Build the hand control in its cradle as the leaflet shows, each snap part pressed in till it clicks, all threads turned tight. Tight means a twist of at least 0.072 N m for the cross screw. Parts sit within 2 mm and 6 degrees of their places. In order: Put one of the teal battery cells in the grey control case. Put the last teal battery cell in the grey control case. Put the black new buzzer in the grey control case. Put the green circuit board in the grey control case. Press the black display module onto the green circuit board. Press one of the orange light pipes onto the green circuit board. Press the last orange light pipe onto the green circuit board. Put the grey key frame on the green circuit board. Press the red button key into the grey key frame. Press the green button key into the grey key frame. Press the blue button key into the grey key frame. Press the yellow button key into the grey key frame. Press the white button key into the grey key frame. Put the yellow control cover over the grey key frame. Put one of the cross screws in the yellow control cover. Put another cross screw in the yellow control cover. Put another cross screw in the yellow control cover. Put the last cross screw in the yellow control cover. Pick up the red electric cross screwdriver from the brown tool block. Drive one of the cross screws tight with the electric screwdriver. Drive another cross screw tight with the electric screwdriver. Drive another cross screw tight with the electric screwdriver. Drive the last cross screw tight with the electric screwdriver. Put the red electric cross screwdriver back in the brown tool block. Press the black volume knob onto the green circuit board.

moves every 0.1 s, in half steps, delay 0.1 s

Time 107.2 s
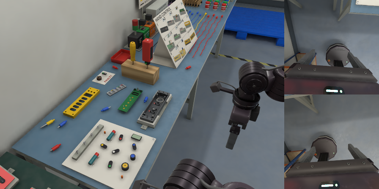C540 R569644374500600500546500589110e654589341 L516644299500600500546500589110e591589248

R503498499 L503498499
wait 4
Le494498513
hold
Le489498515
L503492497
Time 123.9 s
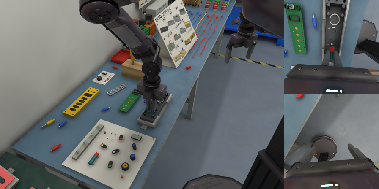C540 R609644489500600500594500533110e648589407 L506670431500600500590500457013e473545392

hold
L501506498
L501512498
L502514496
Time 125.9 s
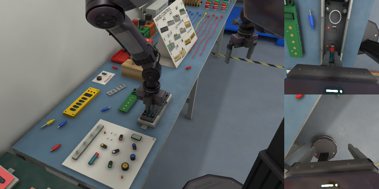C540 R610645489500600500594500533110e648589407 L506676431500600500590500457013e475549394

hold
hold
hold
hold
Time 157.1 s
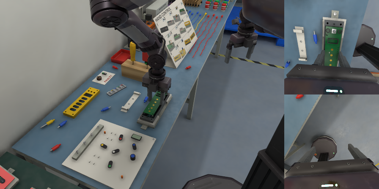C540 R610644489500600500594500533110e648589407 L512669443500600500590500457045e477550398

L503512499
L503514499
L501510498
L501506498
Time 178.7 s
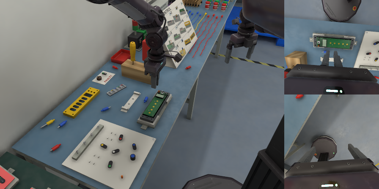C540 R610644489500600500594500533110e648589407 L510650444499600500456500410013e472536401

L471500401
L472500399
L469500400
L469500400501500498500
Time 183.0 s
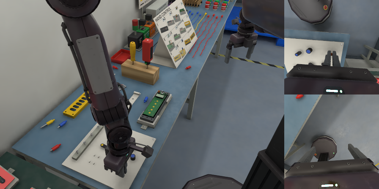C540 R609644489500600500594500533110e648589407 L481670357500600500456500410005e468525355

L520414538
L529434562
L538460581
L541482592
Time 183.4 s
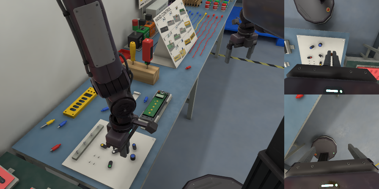C540 R610644489500600500594500533110e648589407 L484652365500600500456500410005e471510347

L542494594
L542498594
L543498593
L545500593
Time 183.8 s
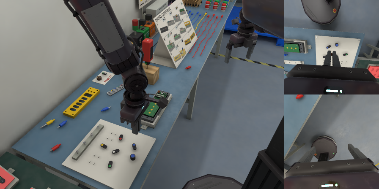C540 R609644489500600500594500533110e648589407 L493650386500600500456500410005e469516352

L543500593
L542498594e493552567
L542498594e496548575
L542498594e501546580
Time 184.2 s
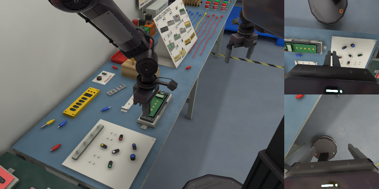C540 R610644489500600500594500533110e648589407 L502650407500600500456500410005e467528364

L543500593e507546580
L543498593e514544584
L543498593e520538586
L543500593
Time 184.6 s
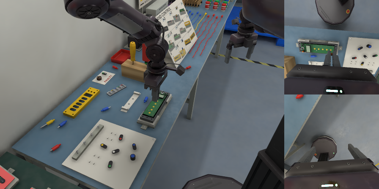C540 R610644489500600500594500533110e648589407 L511650428500600500456500410005e469538382

L543502593
L542514590
L539532582
L530554560503500499500
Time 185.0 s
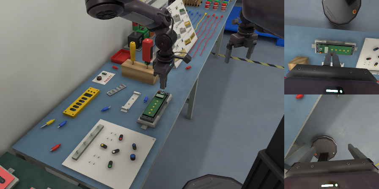C540 R610644489500600500594500533110e649589407 L521653451500600500456500410005e479548405

L517568534
L507558514
L502538501
L501518498
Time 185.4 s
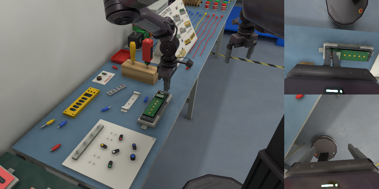C540 R610645489500600500594500533110e649589407 L525665458500600500456500410005e485553409

L501506498
hold
hold
L501502498499500502500
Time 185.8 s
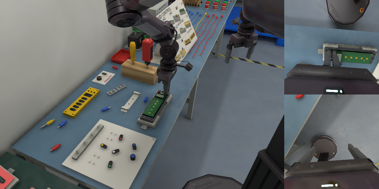C540 R610644489500600500594500533110e649589407 L525667458500600501456501410005e485555409

L501506498
L502508496
L501508498
L501504498
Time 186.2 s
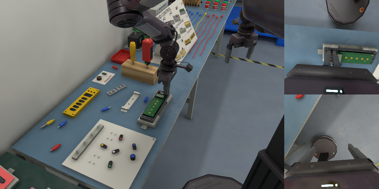C540 R610644489500600500594500533110e648589407 L525669458500600500456500410005e486555410

hold
hold
L501506498
L501514498
L501522498
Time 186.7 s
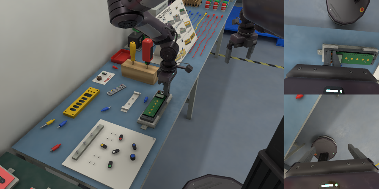C540 R610644489500600500594500533110e648589407 L525669458500600500456500410005e487556410

L501528498
L501528498
L501526498
L501514498
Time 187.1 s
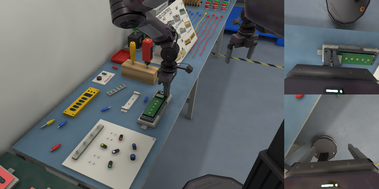C540 R610644488500600500594500533110e648589407 L525670458499600501456500410005e487556410

L501502498
L501500498
L501500498500500500500
hold
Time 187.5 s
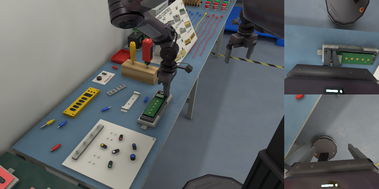C540 R609645489500600500594500533110e648589407 L525670458500600500456500410005e487556410

hold
L501500498500500500510
L501500498500500500508
hold
hold
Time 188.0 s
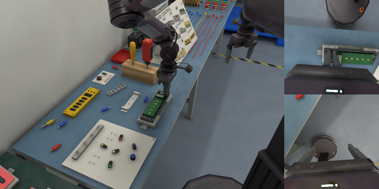C540 R610644489500600500594500533110e648589407 L525670458500600500456500410005e487556410

hold
hold
L503496499
L503482499
L497462501500498500500
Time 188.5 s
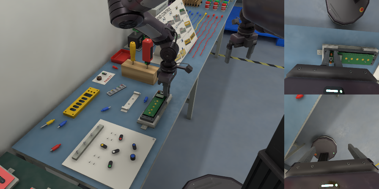C540 R610644489500600500594500533110e648589407 L525670458500600500456500410013e487556410

L488436503500492500500e475468497
L477418507500486500500
L459428512500476500500
L446446517500468500500
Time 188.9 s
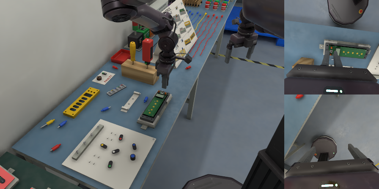C540 R610644489500600500594500533110e648589407 L522657459500600500461500408013e481550408

L440466521500464500500
L439482523500462500500
L440490521500464500500
L441492519500464500500
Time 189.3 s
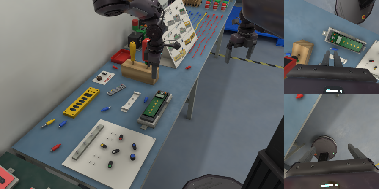C540 R610644489500600500594500533110e648589407 L509649463500600500487500401013e477545405

L441494519500464500500
L440494521500464500500
L440494521500464500500
L440494521502464501500
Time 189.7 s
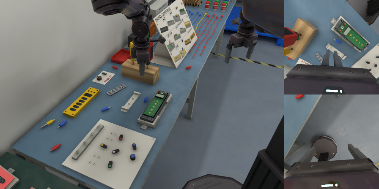C540 R610644489500600500594500533110e648589407 L495648468500600500515500401013e477544405

L440494521501464503500
L442492522500464500500
L442492520500464500500
L442494520500464500500
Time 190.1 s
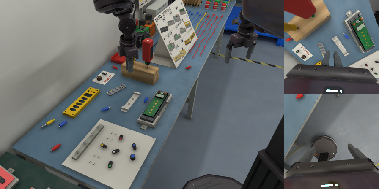C540 R609644489500600500594500533110e648589407 L481647473500600500541500409013e478544407

L445494519501466503500
L448494518501468503500
L461494513500476500500
L477494507500484500500
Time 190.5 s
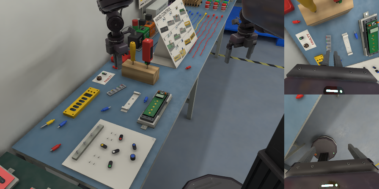C540 R609644489500600500594500533110e649589407 L468646478500600500564500423013e480544412

hold
L499496497
hold
hold
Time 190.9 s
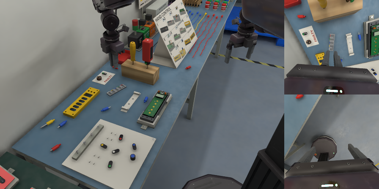C540 R610644489500600500594500533110e649589407 L465645479500600500569500428013e482544414

R503500499 L503500499
R503510499e497510505 L503508499e505506509
R503524499e497526505 L505522498e503522508
R503540499e497538505 L503538497e506538507
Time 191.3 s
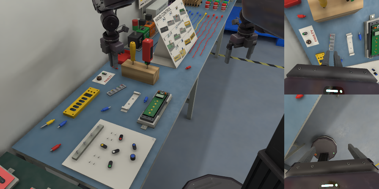C540 R610645489500600500594500533110e649590407 L465647479500600500569500428013e482544414

R503548499e497542505 L503548499e508546510
R503550499e499542506 L503548499e508548510
R503544499e497542505 L503540499e506544507
R501538498e497542505 L503536497e503542503
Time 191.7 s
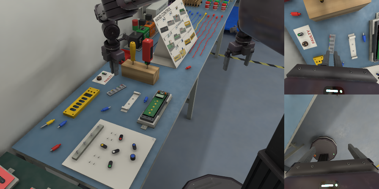C540 R610656489500600500595500533110e649599407 L465657479500600500569500428013e482554415

R501528498e497542505 L503526497e499538502
R503512499e496526505 L503512497e499522502
hold
hold
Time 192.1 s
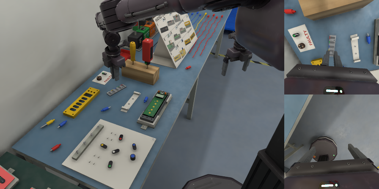C540 R610662489500600500594500533110e649607407 L465663479500600500569500428013e481561414

L503498497
hold
L503500499500500500531
L503512497
